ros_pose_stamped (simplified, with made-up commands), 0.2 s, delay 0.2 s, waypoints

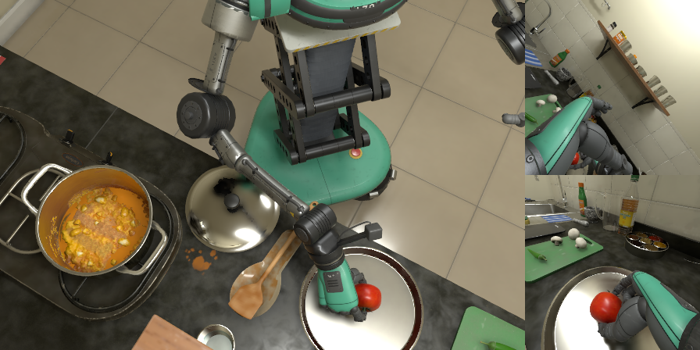R 646 -151 869, 16 48 -87, 95 -31 0, 34, tips 15 9 125, 15 72 125, 6 45 62, -10 43 56, -22 42 51. L 544 84 1226, -3 -100 6, -100 3 -2, 96, tips 15 12 123, 21 -106 124, 4 -106 125, -13 -107 122, -28 -104 102. Camera 771 -392 1939, -38 10 -92, 27 96 0
right_pose: {position: {x: 0.6462, y: -0.1506, z: 0.8691}, orientation: {x: -0.781, y: -0.568, z: -0.211, w: 0.151}}
right_gripper: {position: 0.0343}
right_thumb: {thumb_x: 0.0153, thumb_y: 0.0094, thumb_z: 0.1245}
right_index: {index_x: 0.0148, index_y: 0.0721, index_z: 0.1247}
right_middle: {middle_x: 0.0064, middle_y: 0.0452, middle_z: 0.0623}
right_ring: {ring_x: -0.0099, ring_y: 0.0432, ring_z: 0.0561}
right_little: {little_x: -0.0218, little_y: 0.0417, little_z: 0.0510}
left_pose: {position: {x: 0.5444, y: 0.0841, z: 1.2260}, orientation: {x: 0.475, y: -0.497, z: 0.512, w: 0.516}}
left_gripper: {position: 0.0960}
left_thumb: {thumb_x: 0.0150, thumb_y: 0.0120, thumb_z: 0.1231}
left_index: {index_x: 0.0211, index_y: -0.1056, index_z: 0.1242}
left_middle: {middle_x: 0.0040, middle_y: -0.1062, middle_z: 0.1253}
left_ring: {ring_x: -0.0126, ring_y: -0.1069, ring_z: 0.1215}
left_little: {little_x: -0.0281, little_y: -0.1044, little_z: 0.1022}

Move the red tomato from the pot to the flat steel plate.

right_pose: {position: {x: 0.6467, y: -0.1508, z: 0.8678}, orientation: {x: -0.781, y: -0.569, z: -0.209, w: 0.150}}
right_gripper: {position: 0.0542}
right_thumb: {thumb_x: 0.0153, thumb_y: -0.0033, thumb_z: 0.1245}
right_index: {index_x: 0.0148, index_y: 0.0915, index_z: 0.1251}
right_middle: {middle_x: 0.0064, middle_y: 0.0442, middle_z: 0.0683}
right_ring: {ring_x: -0.0099, ring_y: 0.0409, ring_z: 0.0623}
right_little: {little_x: -0.0219, little_y: 0.0405, little_z: 0.0542}
left_pose: {position: {x: 0.5445, y: 0.0839, z: 1.2261}, orientation: {x: 0.475, y: -0.497, z: 0.511, w: 0.516}}
